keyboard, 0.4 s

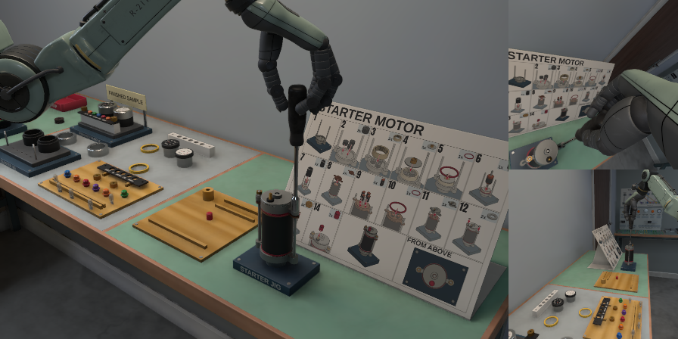R 57 250 788, -1 100 -1, 100 1 5, 26, tips 18 41 148, 27 82 150, 5 89 150, -17 65 144. Base. Camera 580, 0 42 91, 100 1 0

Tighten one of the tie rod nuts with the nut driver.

> a5 s8 q37
